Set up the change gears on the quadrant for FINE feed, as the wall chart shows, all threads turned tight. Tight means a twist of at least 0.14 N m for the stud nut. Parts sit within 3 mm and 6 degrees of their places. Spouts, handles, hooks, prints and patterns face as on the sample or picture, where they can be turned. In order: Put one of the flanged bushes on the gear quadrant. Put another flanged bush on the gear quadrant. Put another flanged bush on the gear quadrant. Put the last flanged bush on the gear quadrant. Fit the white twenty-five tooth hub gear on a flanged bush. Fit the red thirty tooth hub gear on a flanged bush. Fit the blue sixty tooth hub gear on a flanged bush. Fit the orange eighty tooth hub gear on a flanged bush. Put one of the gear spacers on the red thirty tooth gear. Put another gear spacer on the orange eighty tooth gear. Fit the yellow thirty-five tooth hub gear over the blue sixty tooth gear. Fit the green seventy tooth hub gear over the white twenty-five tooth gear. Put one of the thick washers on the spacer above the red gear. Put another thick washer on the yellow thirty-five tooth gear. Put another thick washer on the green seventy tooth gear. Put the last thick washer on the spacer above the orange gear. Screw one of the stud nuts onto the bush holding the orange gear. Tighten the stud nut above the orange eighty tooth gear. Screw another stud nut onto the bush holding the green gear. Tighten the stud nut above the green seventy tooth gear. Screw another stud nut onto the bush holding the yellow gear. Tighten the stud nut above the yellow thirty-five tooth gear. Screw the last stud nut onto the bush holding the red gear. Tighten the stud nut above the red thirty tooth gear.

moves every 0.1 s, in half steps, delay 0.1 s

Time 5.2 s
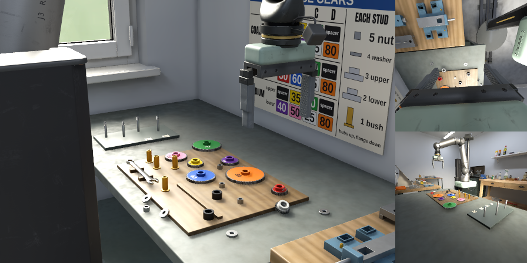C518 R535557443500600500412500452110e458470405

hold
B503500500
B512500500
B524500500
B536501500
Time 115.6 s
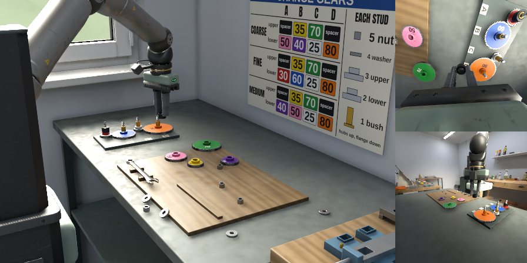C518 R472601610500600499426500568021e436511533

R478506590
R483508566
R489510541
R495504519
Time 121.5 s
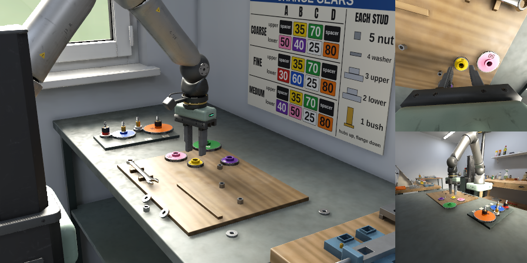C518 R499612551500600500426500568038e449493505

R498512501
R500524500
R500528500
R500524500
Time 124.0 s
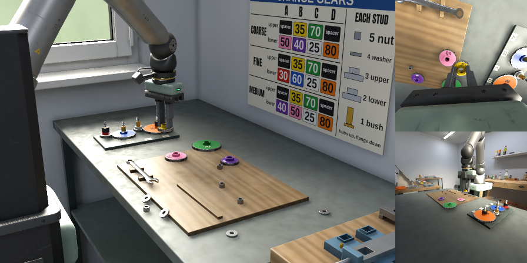C518 R473601578500600500426500568022e434491515

R429500574
R429500574
R427502574
R428502576
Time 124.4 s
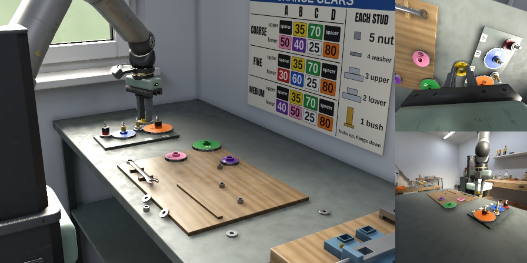C518 R457601594500600500426500568022e427496523

R434504570
R441506560
R458510544
R474510526
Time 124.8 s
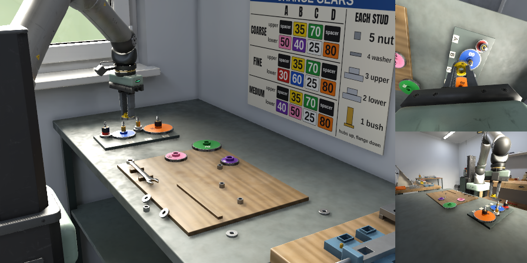C518 R443602609500600500426500568022e422503531

R489506511
hold
hold
hold
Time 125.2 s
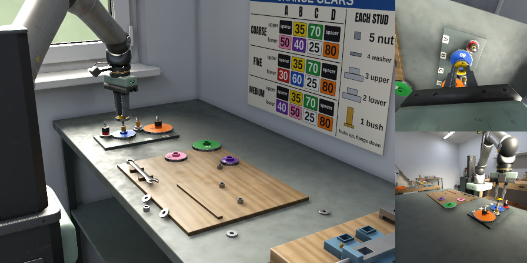C518 R441603611500600500426500568022e421504532

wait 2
R501502502
R502504504
R501508502
R500510500
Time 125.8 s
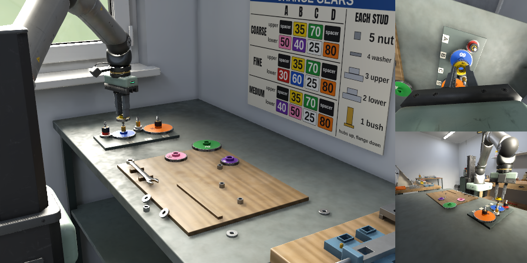C518 R441604611500600500426500568022e421505533

R500510500
R500510500
R500512500
R500512500
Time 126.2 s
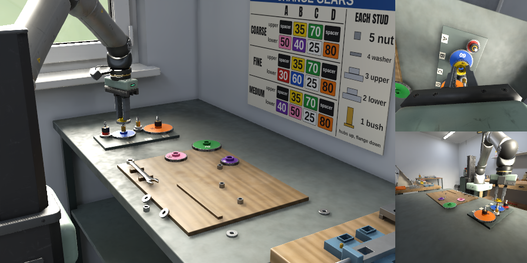C518 R441606611500600500426500568022e421506534

R500512500
R500510500
R500510500
R500510500
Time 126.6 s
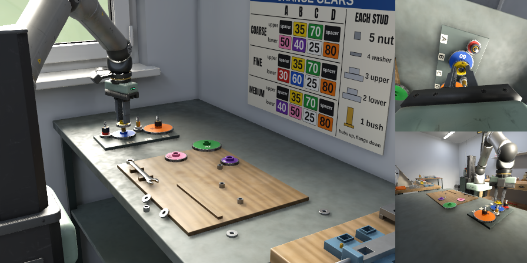C518 R441609611500600500426500568022e422507534

R500512500
R500512500
R500510500
R500510500
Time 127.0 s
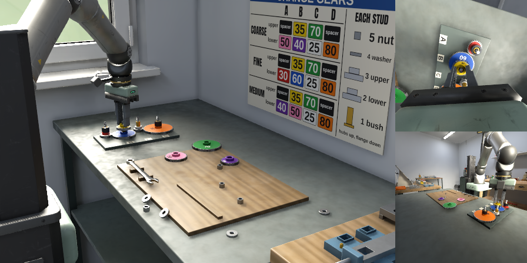C518 R441611611500600500426500568022e422508535

R500510500
R500508500
hold
hold
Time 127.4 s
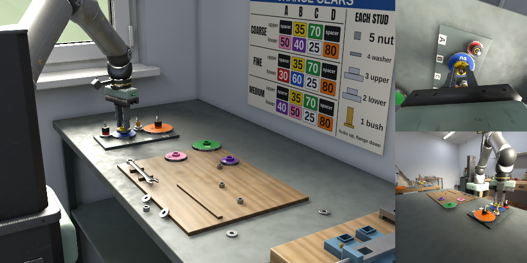C518 R441613611500600500426500568022e422509536

R500500500
hold
hold
hold
R500500500500500500511
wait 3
